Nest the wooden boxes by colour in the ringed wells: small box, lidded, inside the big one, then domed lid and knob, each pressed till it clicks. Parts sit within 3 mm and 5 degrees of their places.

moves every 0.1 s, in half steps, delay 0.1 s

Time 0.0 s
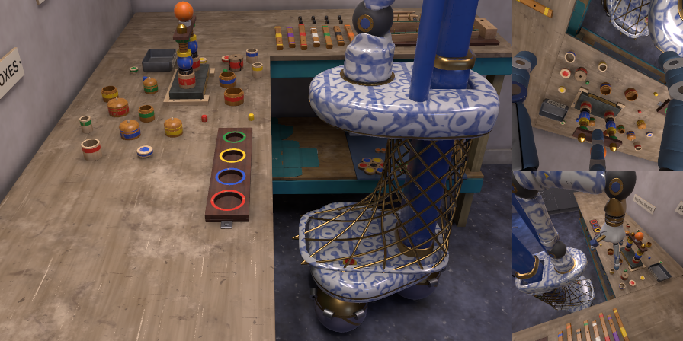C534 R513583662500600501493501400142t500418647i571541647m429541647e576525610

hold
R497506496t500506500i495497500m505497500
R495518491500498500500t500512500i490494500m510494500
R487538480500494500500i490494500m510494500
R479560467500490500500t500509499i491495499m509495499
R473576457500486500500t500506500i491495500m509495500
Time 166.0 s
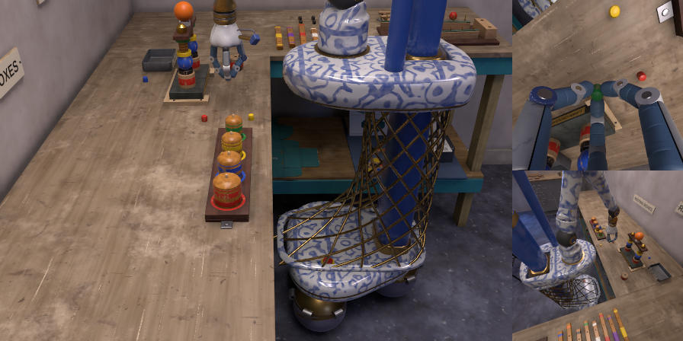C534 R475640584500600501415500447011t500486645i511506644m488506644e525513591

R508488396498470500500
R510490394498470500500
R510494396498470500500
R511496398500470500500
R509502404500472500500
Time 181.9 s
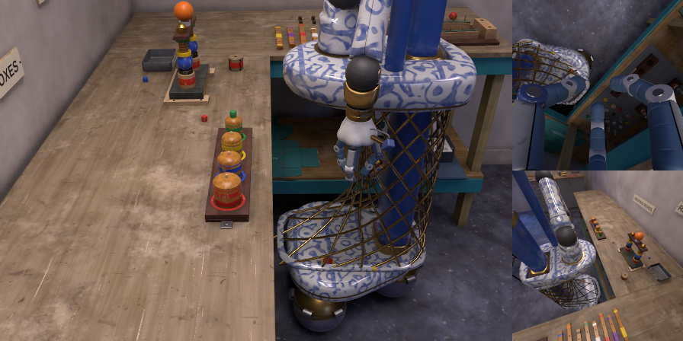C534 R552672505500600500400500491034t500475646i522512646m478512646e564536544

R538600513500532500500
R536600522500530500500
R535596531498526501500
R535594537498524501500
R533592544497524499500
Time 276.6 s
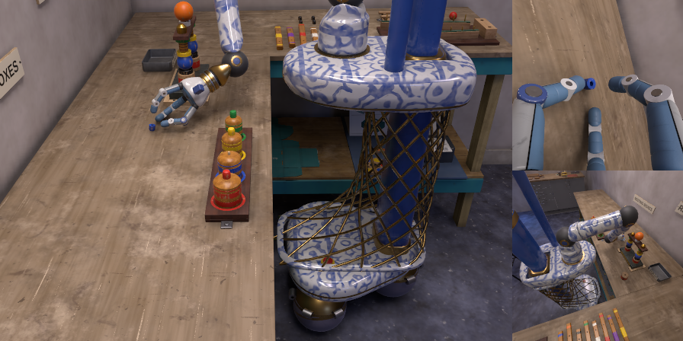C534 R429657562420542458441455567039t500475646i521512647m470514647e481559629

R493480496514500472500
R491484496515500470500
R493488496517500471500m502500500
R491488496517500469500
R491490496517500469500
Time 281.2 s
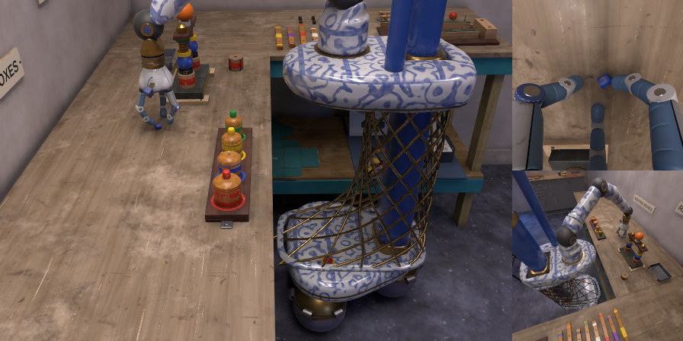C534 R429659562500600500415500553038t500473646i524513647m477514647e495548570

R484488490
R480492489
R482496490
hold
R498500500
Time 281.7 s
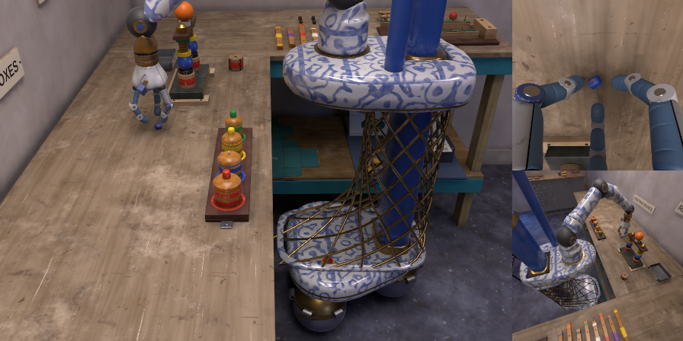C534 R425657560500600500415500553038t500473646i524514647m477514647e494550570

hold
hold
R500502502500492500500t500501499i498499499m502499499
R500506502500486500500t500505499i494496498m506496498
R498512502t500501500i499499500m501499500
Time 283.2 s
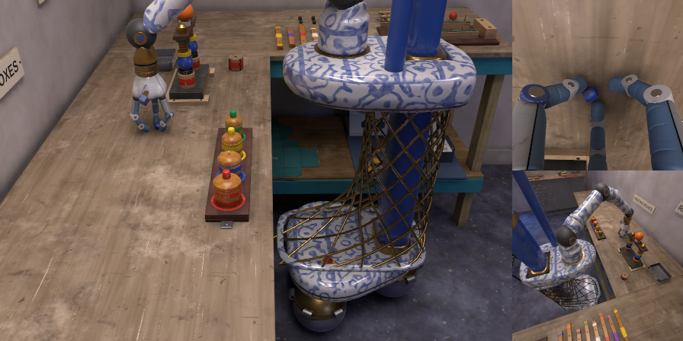C534 R425664560500600500412500548027t500479647i519511647m481511647e491554570

Rt500504499i496498499m504498499
Rt500506497i493496496m508496496
Rt500508495i490494494m511493493
hold
R500498500t500508497m508491495
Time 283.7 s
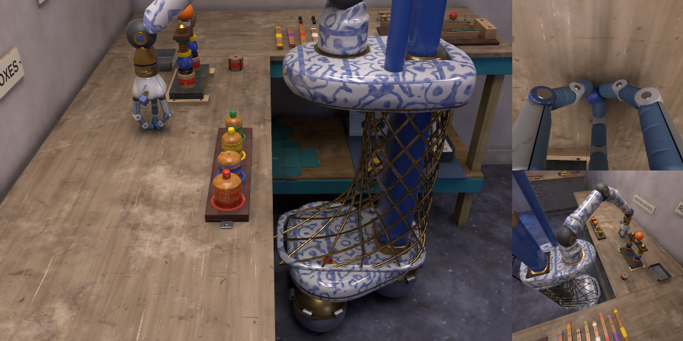C534 R425664560500600500412500548011t500485646i508505643m488510645e491554570

R500494500t500507497i498499499m506492496
R502486500t500505498i500501500m504493497e505494495
R502478502m504493497e507490495
R500470502i499499500
R500466500m504492497
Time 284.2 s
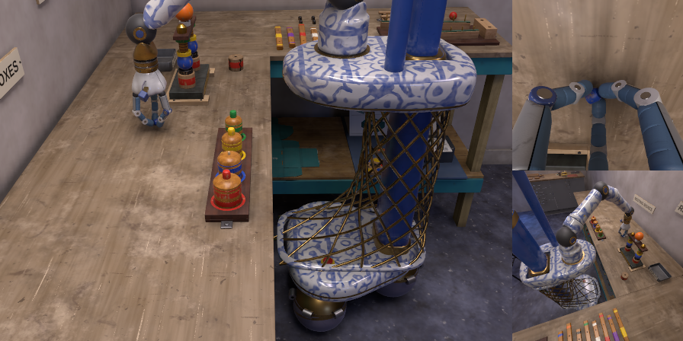C534 R425659560500600500412500548012t500485646i509505643m487509645e493552570

R500476500
hold
hold
hold
R502488500498500502500
R502478500494500507500
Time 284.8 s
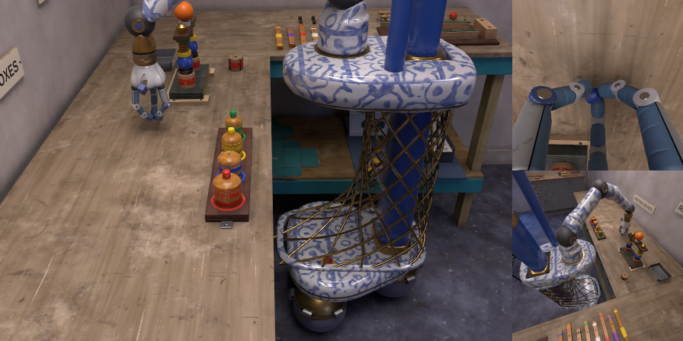C534 R425656560500600500412500548012t500484646i508505644m487508646e494550570

R503474503490500516500
R503476503485500523500
R505482503481500529500
R505488505481500531500t500506497i499499499m504492497
R507492504481500529500
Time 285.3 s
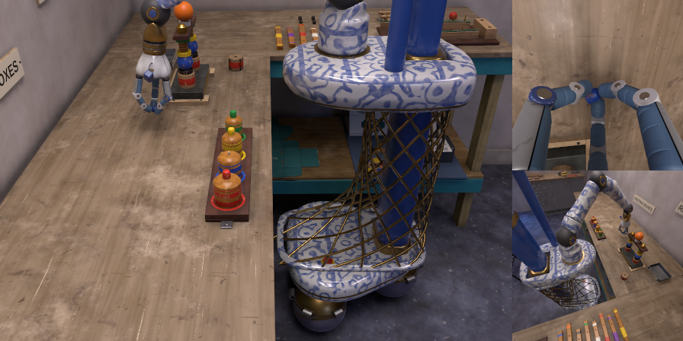C534 R425650560480597487413488548012t500484646i508505644m487508646e500535578

R507494504481500529500
R505498505484500527500t500507497i498499499m506491496
R507504508484500525500i497498498m507491495
R507508506484500527500t500508496i496498497m509490494
R505504505483500529500t500509496
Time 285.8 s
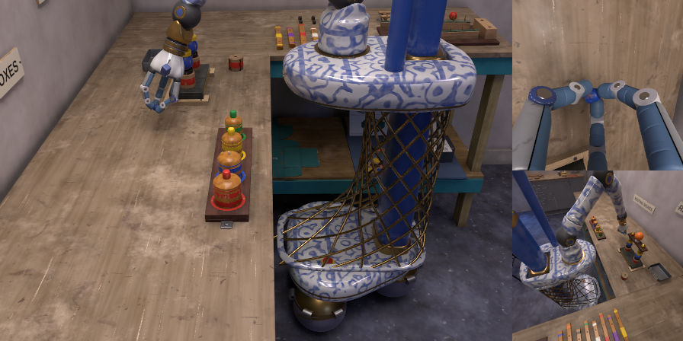C534 R427650561458587474418475551011t500484646i507504643m485507646e497531598

R501500504481500531500i497498498
R500504500479498530500i498498499
R502510500477498530500
R504518501477500530500
R504524501480500528500
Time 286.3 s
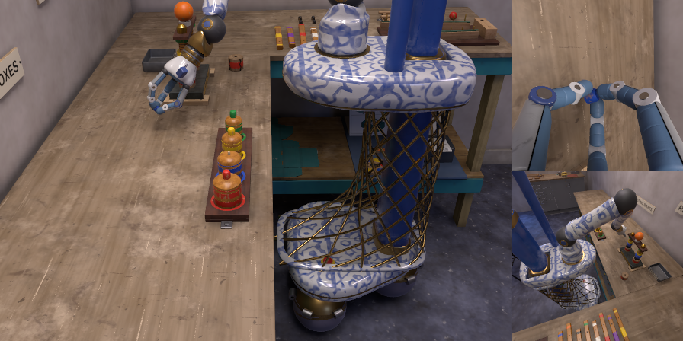C534 R427651562436567461427462556011t500485646i507504642m485507646e488548635

R504528499482498525500
R502528500488500518500
R502526500494500511500
R502516498
Rt499509496i499499499m510489493
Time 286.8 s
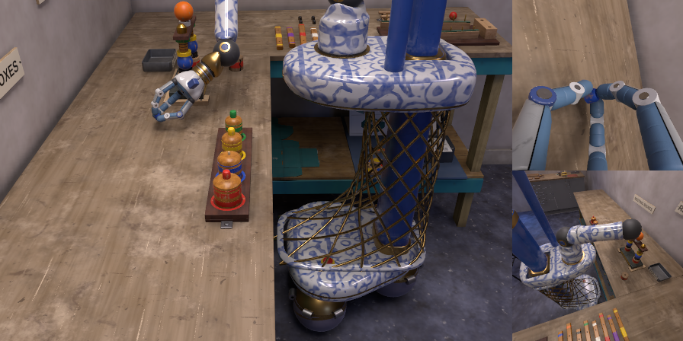C534 R427657562425547454435456562011t500485646i507504642m485507646e484570648

R502502500
hold
R500500500
hold
R500506500
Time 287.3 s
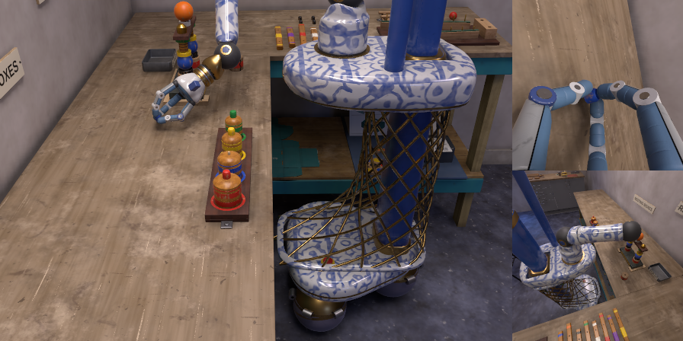C534 R428657562425547454435456562011t500484646i507504642m486507646e484572648

R500516500
R500522500
R500520500
R500514500t499509496i500499500
R500510500
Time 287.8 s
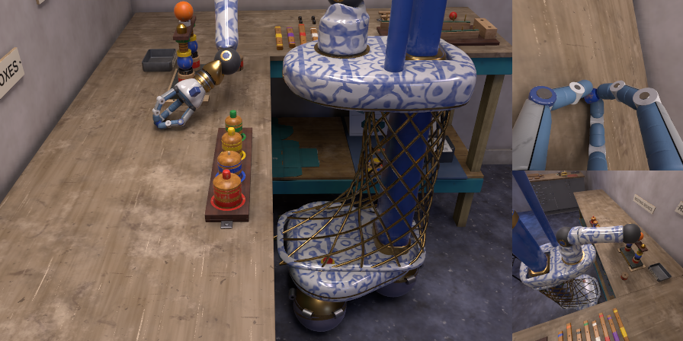C534 R427662562425547454435456561011t500484646i507504642m486507646e483575648

R500506500t500504498m505495497
R500504500t500501500i499500499m499499500
Rt500499500i500501500m497499501
Rt500498500m496499500
Rt500497500i501501500m496499500
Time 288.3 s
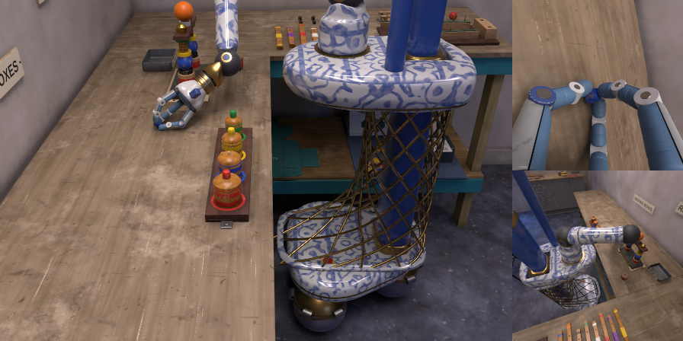C534 R428662562425547454435455561013t500484646i509505643m487510646e483576648

Rt500496500i502502500m495500500
Rt500489501i512507502m488504501
Rt500486501i513507503m486505501
Rt500485502i511507503m484505502
Rt500486502i506504502m484504502
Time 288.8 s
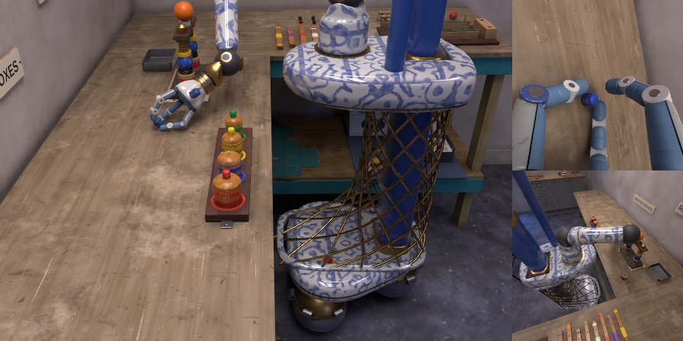C534 R427662562424547454435455561030t500477644i520511645m481513645e483576648

Rt500487503i503502501m485503502
Rt500487503m486502502
Rt500491503i502501500m491500502
Rt500497502i497498499m499497500
Rt500502500i492495497m505494498
Rt500505499i488493495m510491496
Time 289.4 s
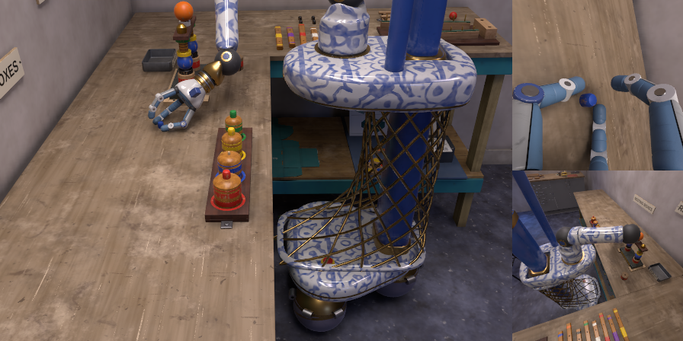C534 R427662562424547454435455561036t500475644i522513646m478516645e483576648

Rt500505499
R503502503t500502500i497499499m503495499
R511490506t500498502i503502502m497499502
R516478512t500496503i504502504m493502504
R521472515t500493503i510505504m491505504
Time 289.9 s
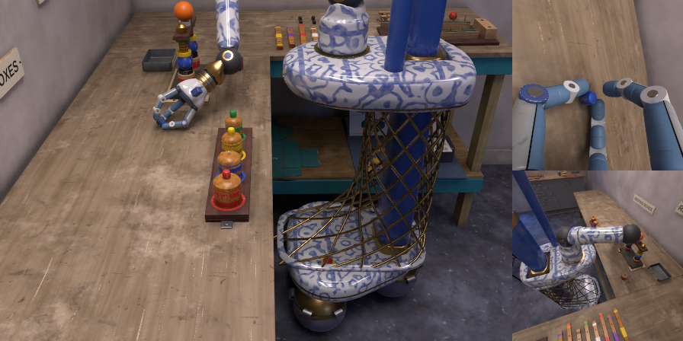C534 R430660563425547454435456562023t500478645i515509644m484509644e484574650

R518470510500500498500
R507470504501500494500i507504501m495503501e512464503
R498470500506500489500t500498500m497502500
R494470499512500480500
R495474497516500475500
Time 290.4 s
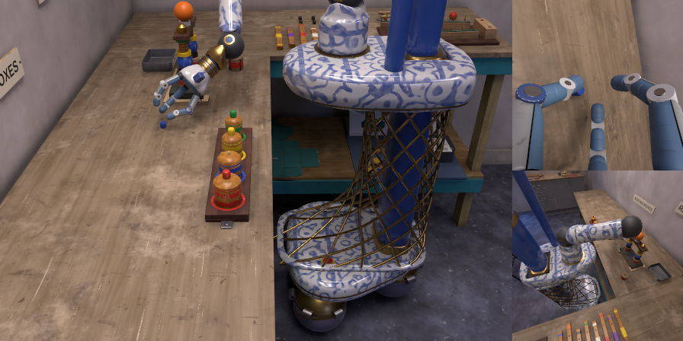C534 R432652565429556457431459559039t500472647i524513646m476514646e487559647

R495478495519500471500
R493482496519500469500
R493486496519500469500
R495490497519500471500
R495494495519500471500
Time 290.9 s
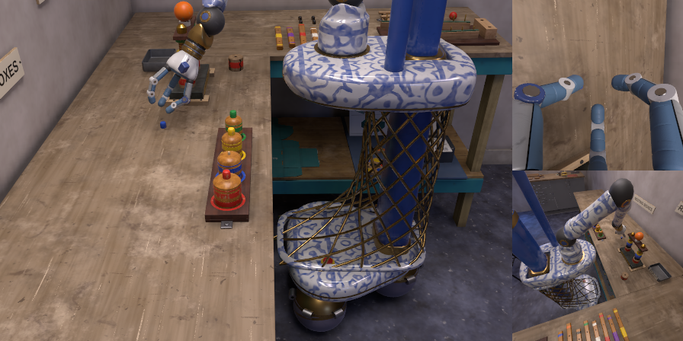C534 R430649564448579468421470553040t500472647i524514646m476514646e494534622

R493496494516502473500
R491490494513502478500
R491490494512500480500
R493496496515500479500
R492502498518500475500
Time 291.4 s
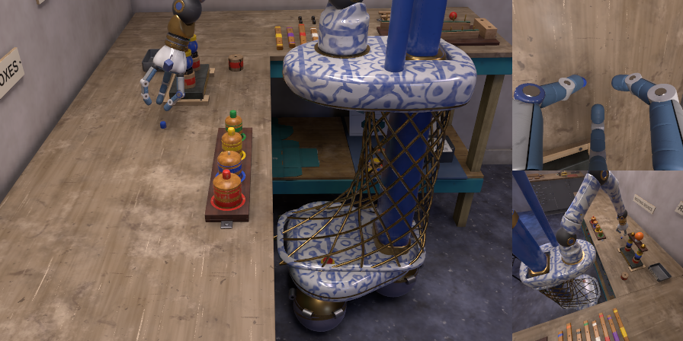C534 R429648562468592478415482549040t500472647i524514646m476514646e503529584

R492506498520500472500
R492510498521500470500
R495516497520502472500
R494522499518502475500
R497524497512500480500
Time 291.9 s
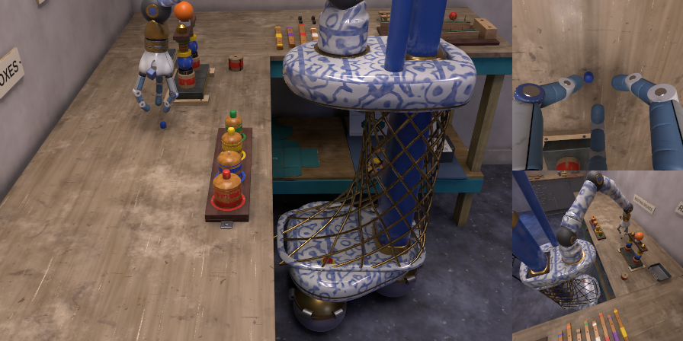C534 R428650562491599494412495548040t500472647i524514646m476514646e501540570

R498524500509500488500
R500520500504500493500
R500510500
hold
hold
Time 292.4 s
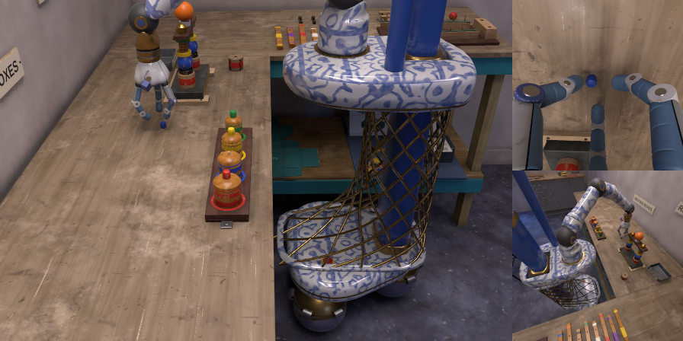C534 R427655562501600500412501548040t500472647i524514646m476514646e496549567

R507500504t500502500i498499500m501499500
R512502509t500505500i496498500m504498500
R511502506
R507506504t500501500i499500500m500499500
R503514503502502500500t500506498i492496497m507496497
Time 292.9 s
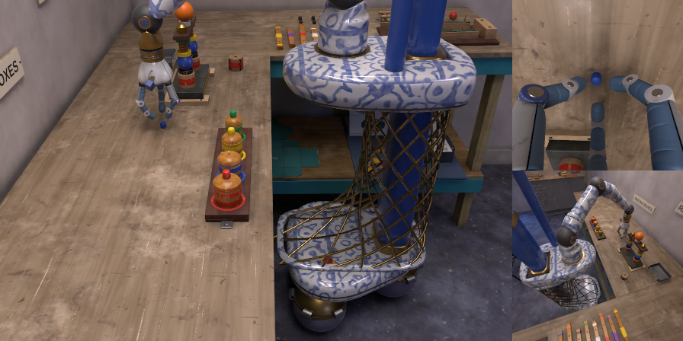C534 R429656563500600499412501548032t500477647i521512646m479512646e497548567

R502522502t500501500i499499500m501499500
R500528500500500500500t500506498i493496497m507496497
R500528500t500510496i487492494m513493494
R500524500t500498501i502501501m498501501
R500514500m495503503
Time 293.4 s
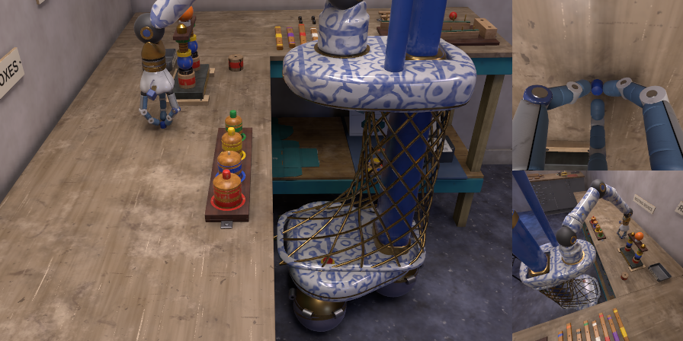C534 R430662563500600500413500548012t500485644i511507642m488507642e496551567

R500506500t500492504i510506505m491505505
Rt500497501i505503502
hold
Rt500506500i495497500m505497500
Rt500511500i490494500m509495500
Rt500508497i490494496m510494496
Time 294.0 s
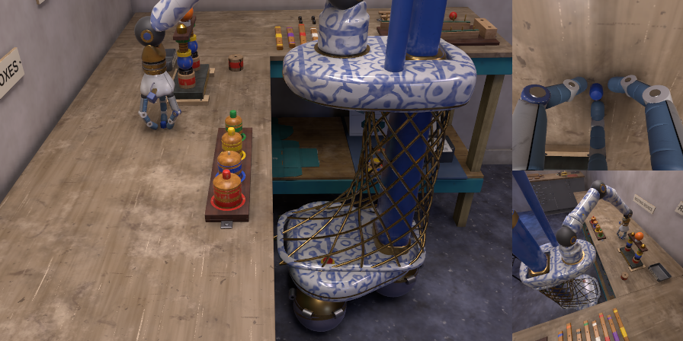C534 R430664563500600500413500548028t500478647i519511647m481511647e495552566

Rt500516492i480488488m520488488
Rt500521488i474485481m527485481
Ri476487483m525487483
R500498502i476487484m524487484
R500494500i476486484
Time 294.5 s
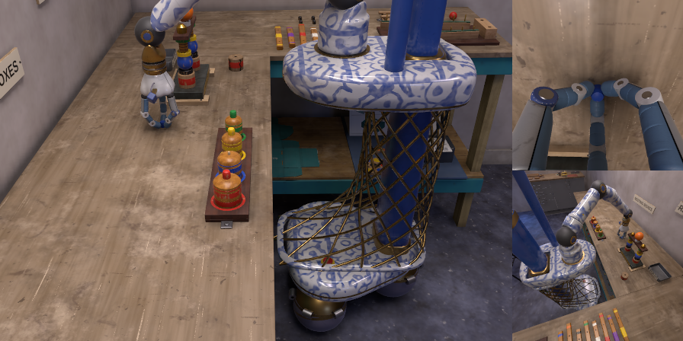C534 R430664563500600500413500548010t500487645i512507645m489506645e495552566

R500484500
R500472500i476485483
R502474500e511488496
hold
R500498500
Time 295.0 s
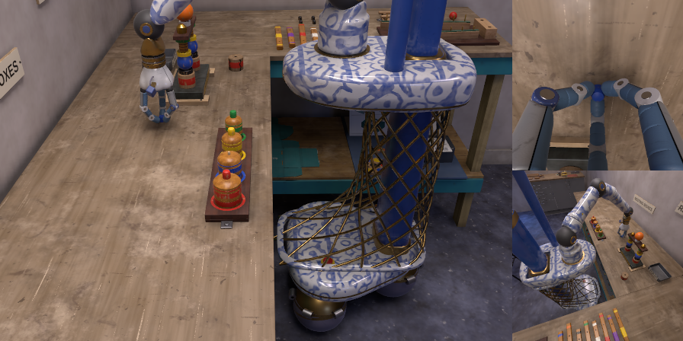C534 R430659563500600500413500549010t500487645i512507645m488507645e497549566

hold
hold
R506490491
R515478477
R533468454
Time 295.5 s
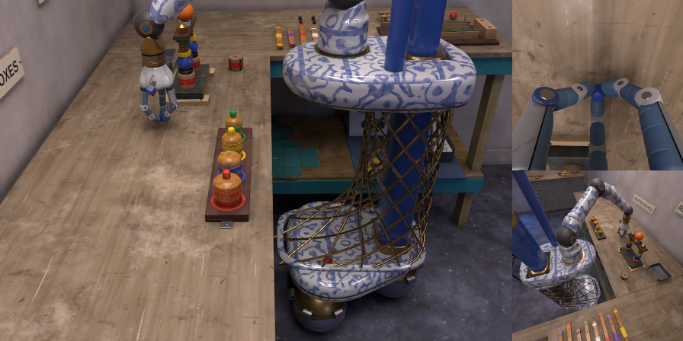C534 R430658562500600500413500548010t500487645i512507645m488507645e497549566

R547464434
R556462422
R559464417
R561468415
R561472415
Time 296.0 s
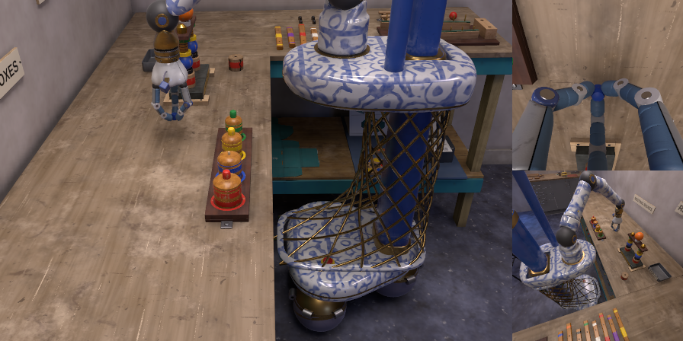C534 R444648542500600500413500548010t500487645i512507645m488507645e513540557

R562472413
R562474413e550494470
R561476415e548500469
R559478415
R562482413
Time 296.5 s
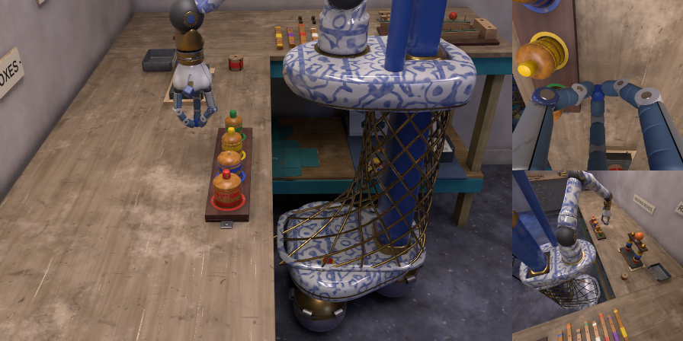C534 R460641520500600500413500549010t500487645i512507645m488507645e524538551

R562484413
R557492418
R551500427
R535508452
R518514475
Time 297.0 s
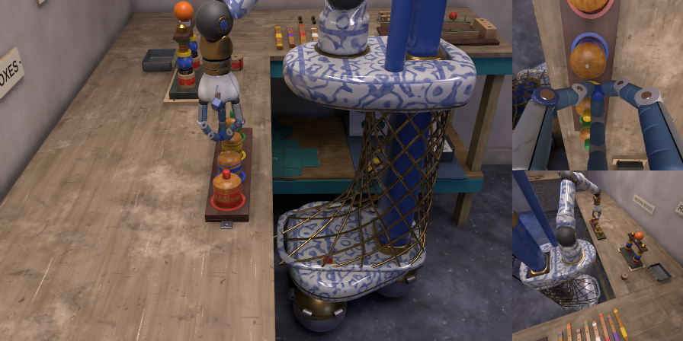C534 R476638497500600500413500549010t500487645i512507645m488507645e534542544

R506510489
hold
hold
hold
hold
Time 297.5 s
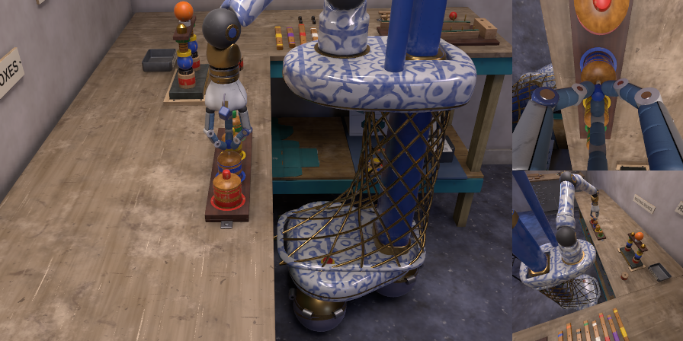C534 R478640494500600500413500549010t500487645i512507645m488507645e534544543

R498508500
R498516500
R498516500
R500512500
R502514500
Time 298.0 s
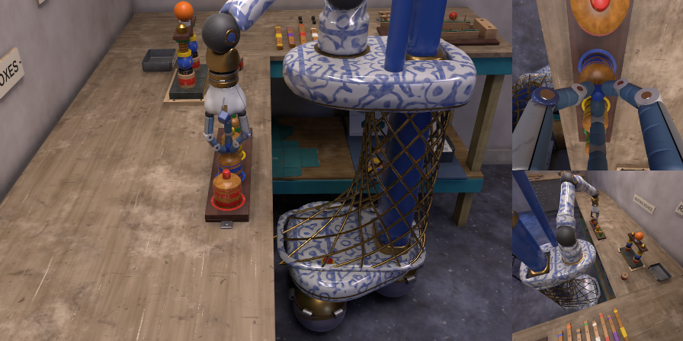C534 R478643493500600500413500549010t500487645i512507645m488506645e534545542

R500516500
R500518500
R500522502
R500524500
R500528500
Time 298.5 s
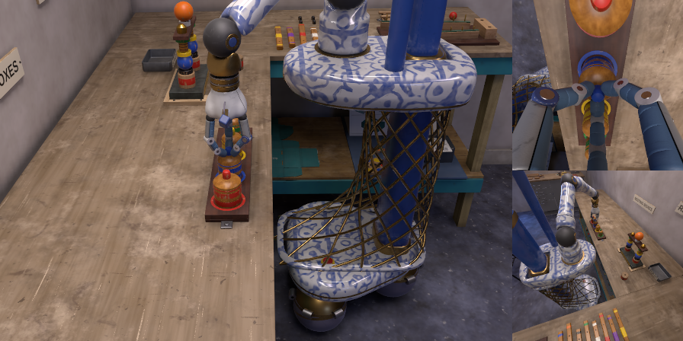C534 R478645493499600499413500548010t500487645i512506645m489506645e533546541

hold
R500526500
R500516500
R500504502
R500494502
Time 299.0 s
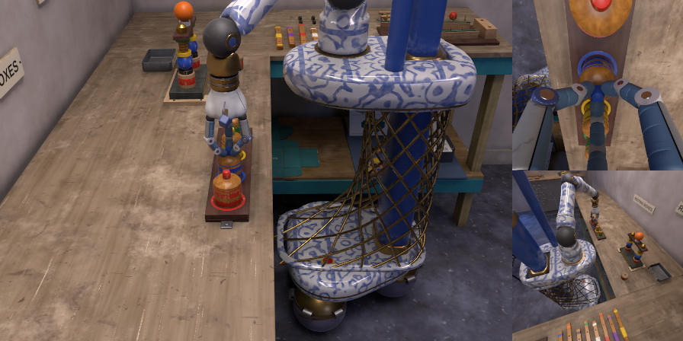C534 R478645493500600499413500548010t500487645i512506645m489506645e533546542

R500486500
R500486500
hold
hold
hold
R500496500
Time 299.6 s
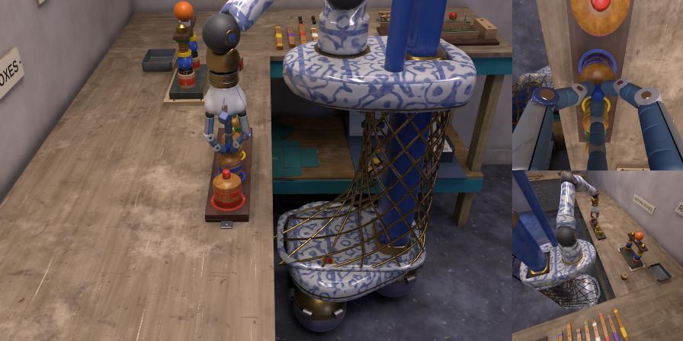C534 R478642493500600500413500549010t500487646i512506645m488506645e534545542

R500494500
R500492500
R500490500
R500492500
R500494500
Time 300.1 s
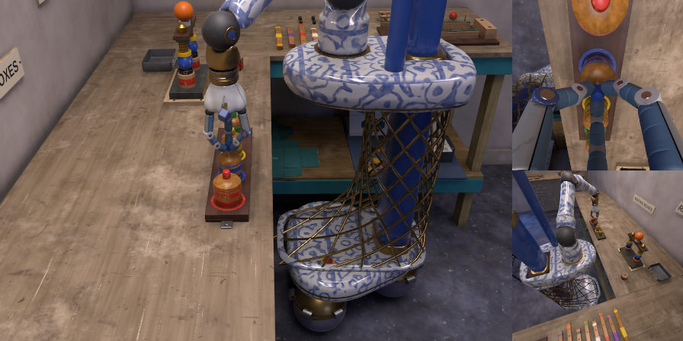C534 R478641493500600500413500549010t500487646i512506645m488506645e534544543

hold
hold
hold
R500508502
R502516502e504508493
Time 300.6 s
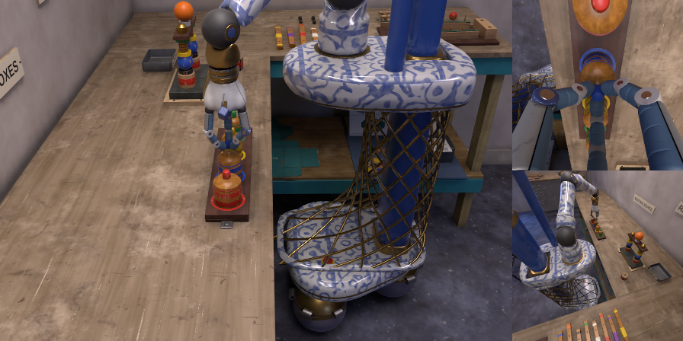C534 R478640493500600500413500549010t500487646i512506645m488506645e534544543

R500518502
R500514500
R500510500
R500508500
hold
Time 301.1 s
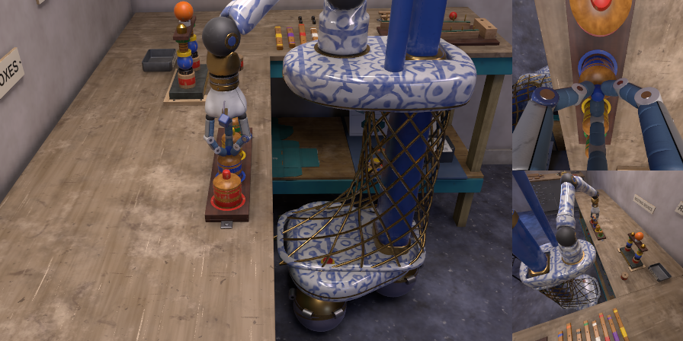C534 R478644493500600500413500549010t500487646i512506645m488506645e534546541

R500502502
hold
Ri475487483m525487483
Rt500515492i481490488m519490488
Rt500505498i493496497m507496497
Rt500499500i501500500m499500500
Rt500499500m499501500
Rt500499500i501501500m499501500
Rt500498500i501501500m498501500
Rt500495500i504503500m496503500
